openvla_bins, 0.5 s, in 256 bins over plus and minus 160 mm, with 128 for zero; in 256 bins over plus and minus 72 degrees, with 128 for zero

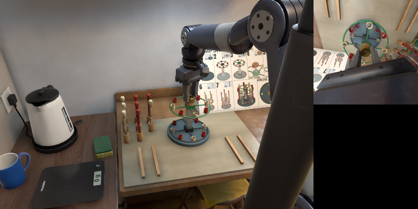R 123 -28 878, 2 85 53, -81 33 -49, 28. Base. Camera 623, -2 -85 -53

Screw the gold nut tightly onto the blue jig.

129 129 128 127 59 85 101 128 128 128
